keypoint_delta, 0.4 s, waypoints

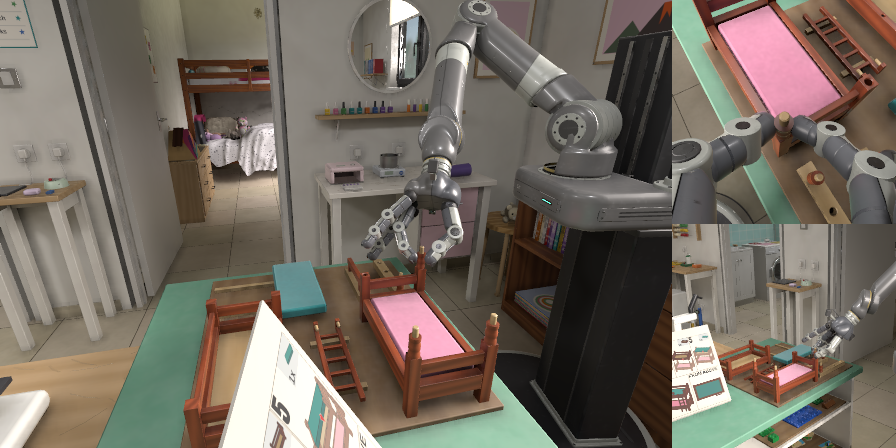R 156 303 624, -27 67 -69, -93 0 36, 10, tips 0 -18 175, 30 99 175, 0 15 178, -30 100 175. Base. Camera 438, -1 36 93, 100 2 0

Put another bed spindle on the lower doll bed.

R500500500513501495487501505t500492500i500507496m500508500r500507495
